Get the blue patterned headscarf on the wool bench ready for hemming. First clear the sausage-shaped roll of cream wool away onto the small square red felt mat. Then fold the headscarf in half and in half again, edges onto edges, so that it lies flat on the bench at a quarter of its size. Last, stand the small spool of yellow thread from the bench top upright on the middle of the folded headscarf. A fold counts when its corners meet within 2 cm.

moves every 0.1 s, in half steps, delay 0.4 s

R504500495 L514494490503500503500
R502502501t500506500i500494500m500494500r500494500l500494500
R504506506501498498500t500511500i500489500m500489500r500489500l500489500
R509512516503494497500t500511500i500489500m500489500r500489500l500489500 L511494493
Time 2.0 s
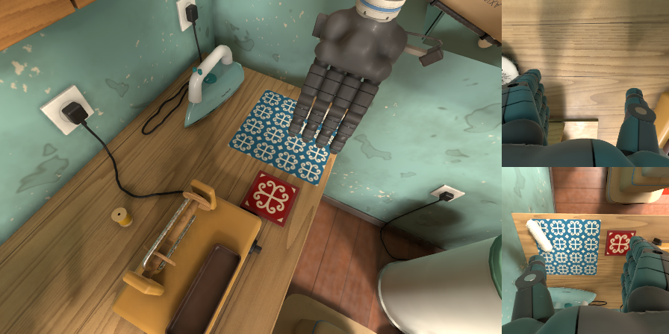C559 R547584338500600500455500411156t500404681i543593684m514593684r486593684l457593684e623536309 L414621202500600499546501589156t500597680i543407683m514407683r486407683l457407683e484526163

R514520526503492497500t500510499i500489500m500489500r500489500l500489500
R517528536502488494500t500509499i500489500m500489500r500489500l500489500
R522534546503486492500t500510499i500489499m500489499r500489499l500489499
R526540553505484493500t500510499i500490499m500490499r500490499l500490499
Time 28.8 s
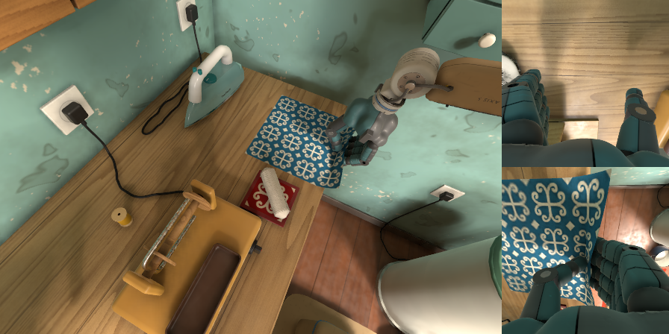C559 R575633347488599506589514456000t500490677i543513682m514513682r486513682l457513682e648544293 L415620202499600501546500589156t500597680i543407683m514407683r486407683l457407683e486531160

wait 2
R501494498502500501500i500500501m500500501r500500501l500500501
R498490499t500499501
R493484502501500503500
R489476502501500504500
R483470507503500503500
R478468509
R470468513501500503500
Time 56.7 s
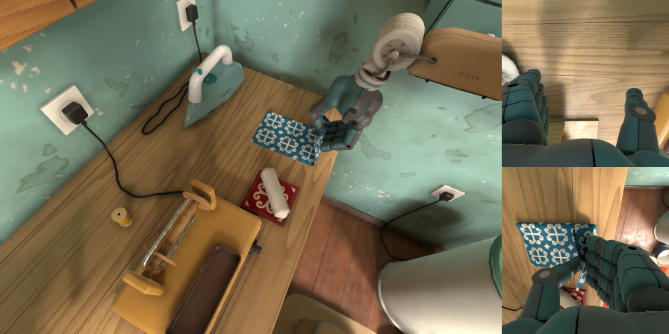C559 R558620351487599506590514458000t500487678i543512683m514512683r486512683l457512683e636544299 L415620202499600501546500589156t500597680i543407683m514407683r486407683l457407683e487531160

R449502520501498503500
R462500512503498503500
R477498507
R491498501
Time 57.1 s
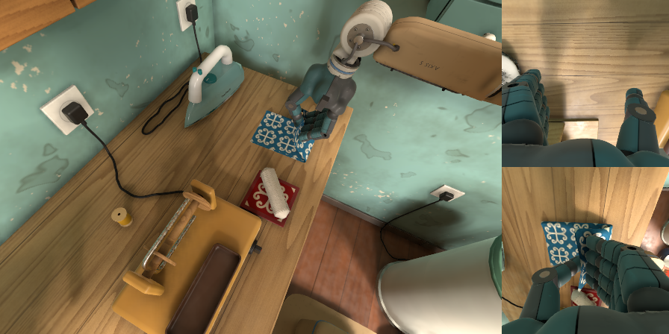C559 R543619358485599506591516461000t500487678i543512683m514512683r486512683l457512683e620546301 L415620202499600500546500589156t500597680i543407683m514407683r486407683l457407683e487532160

hold
hold
hold
hold
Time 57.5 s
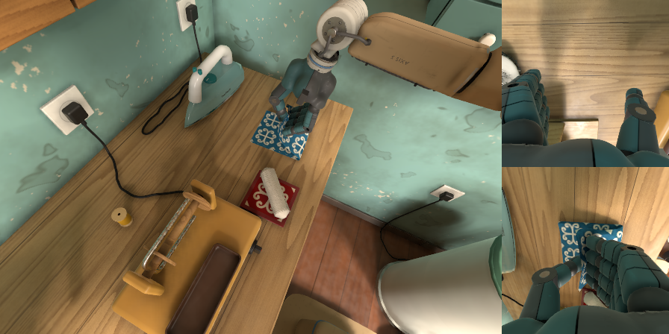C559 R534620362484599506591517462000t500487678i543512683m514512683r486512683l457512683e609546302 L415620202499600500546500589156t500597680i543407683m514407683r486407683l457407683e487532160

R496502499
R491504501
R487506502499500497500
R482508504
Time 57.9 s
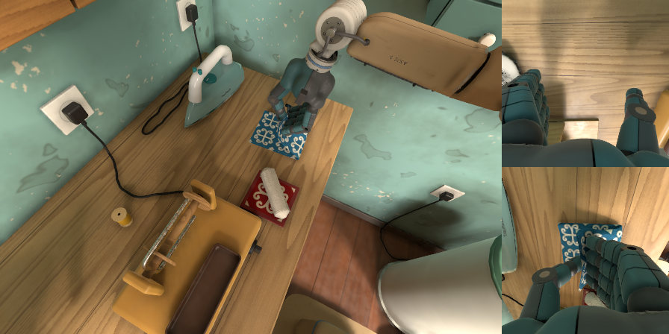C559 R533620362484599506591517462000t500487678i543512683m514512683r486512683l457512683e609546302 L415620202499600501546500589156t500597680i543407683m514407683r486407683l457407683e487532160

R477512505499498497500
R477512505499498496500
R480512504
R482512502
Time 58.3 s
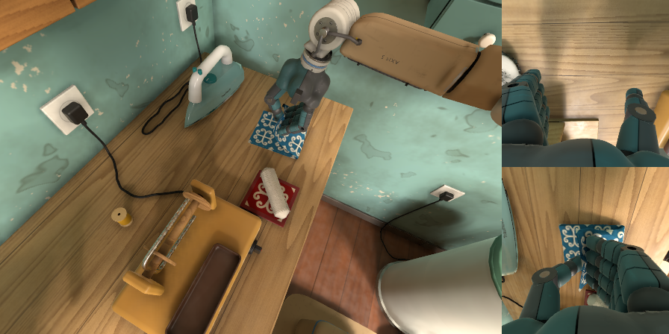C559 R531621363485599506591516462000t500487678i543512683m514512683r486512683l457512683e605545302 L415620202499600501546500589156t500597680i543407683m514407683r486407683l457407683e487532160

R487512500
R492510499
R495506496
R498502495
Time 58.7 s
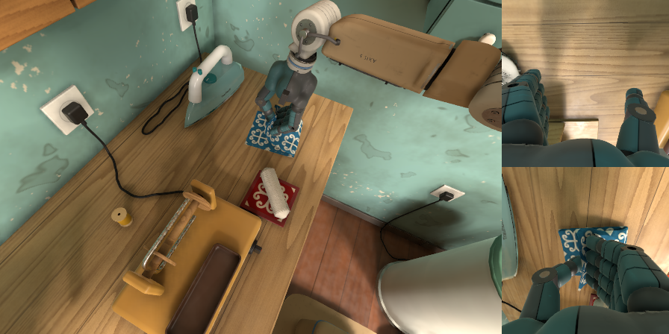C559 R526625365487599504592513463000t500487678i543512683m514512683r486512683l457512683e595544302 L415620202499600501546500589156t500597680i543407683m514407683r486407683l457407683e487532160

hold
hold
hold
R505490493
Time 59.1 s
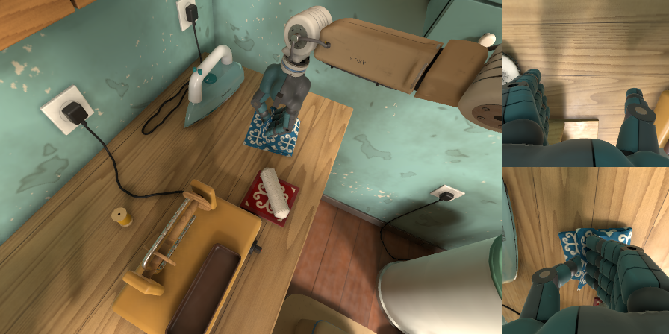C559 R523627366487599505592513463000t500487678i543512683m514512683r486512683l457512683e590542302 L415620202499600500546500589156t500597680i543407683m514407683r486407683l457407683e487532159

R507482492500498500500
R510474491500496500500
R511466487502494501500
R515460486500492500500
R519460488500492500500
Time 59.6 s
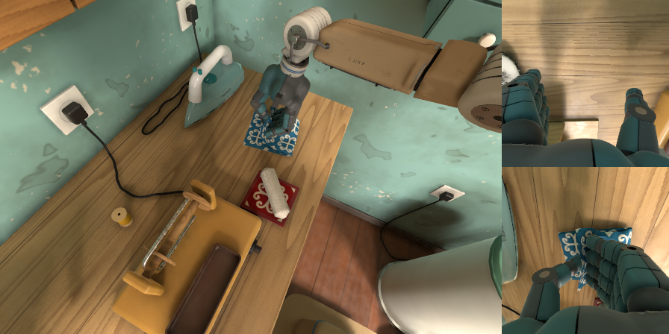C559 R523627366487599505592513463000t500487678i543512683m514512683r486512683l457512683e590542302 L415620202499600501546500589156t500597680i543407683m514407683r486407683l457407683e487532159

R519464488500492500500
R522466486498492499500
R521468488499494497500
R516478491499496497500t500501502i500497501m500497501r500497501l500497501
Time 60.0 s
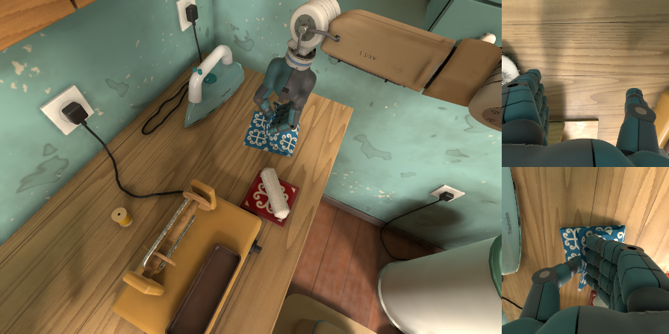C559 R525621364487599505593513467000t500487678i543512683m514512683r486512683l457512683e596543303 L415620202499600501546500589156t500597680i543407683m514407683r486407683l457407683e487532159

R508490494
Ri500496501m500496501r500496501l500496501
R502498494t500499501i500499500m500499500r500499500l500499500
Rt500503499i500498499m500498499r500498499l500498499
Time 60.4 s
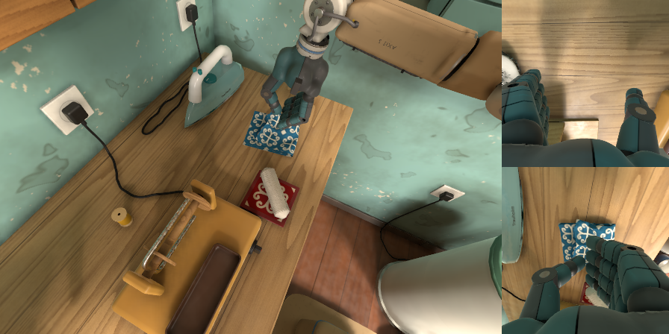C559 R529613362488599504595513472000t500487678i543512683m514512683r486512683l457512683e603543304 L415620202499600501546500589156t500597680i543407683m514407683r486407683l457407683e487532160

Rt500505498i500498499m500498499r500498499l500498499
hold
R503498497
Rt500501500e474496508 L509496493e497492520
